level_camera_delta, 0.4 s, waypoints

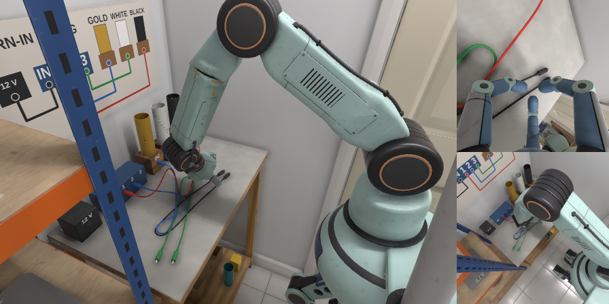R -55 584 708, 26 77 59, 95 -32 1, 21, tips 0 -18 132, 16 9 132, -16 9 132. Base. Camera 627, 0 57 82, 100 0 0

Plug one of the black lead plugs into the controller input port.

R501503500498505501499t500500500i500500500m500500500 B500500500
